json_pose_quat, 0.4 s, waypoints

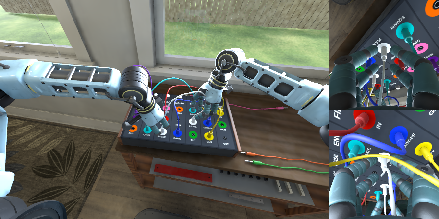R 506 -61 122, -13 23 -97, -86 -51 0, 19, tips 19 -18 132, 19 17 131, -19 20 132, -19 -18 131. L 411 89 123, 19 -18 -96, 70 71 0, 19, tips 18 18 131, 19 -18 131, -19 -17 131, -19 18 131. Base. Camera 131 14 537, 66 12 -75, 18 -98 0
{"right": {"position": [0.506, -0.061, 0.122], "rotation": [0.067, -0.860, 0.493, 0.113], "gripper": 0.019, "thumb": [0.019, -0.018, 0.132], "index": [0.019, 0.017, 0.131], "middle": [-0.019, 0.020, 0.132], "ring": [-0.019, -0.018, 0.131]}, "left": {"position": [0.411, 0.089, 0.123], "rotation": [0.123, 0.375, 0.917, -0.051], "gripper": 0.019, "thumb": [0.018, 0.018, 0.131], "index": [0.019, -0.018, 0.131], "middle": [-0.019, -0.017, 0.131], "ring": [-0.019, 0.018, 0.131]}, "base": [0.000, 0.000, 0.000]}

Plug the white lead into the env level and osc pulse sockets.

{"right": {"position": [0.508, -0.062, 0.105], "rotation": [0.066, -0.860, 0.493, 0.113], "gripper": 0.010, "thumb": [0.019, -0.013, 0.131], "index": [0.019, 0.012, 0.131], "middle": [-0.019, 0.013, 0.131], "ring": [-0.019, -0.013, 0.131]}, "left": {"position": [0.412, 0.089, 0.122], "thumb": [0.019, 0.018, 0.132], "index": [0.019, -0.017, 0.131], "ring": [-0.019, 0.018, 0.132]}}
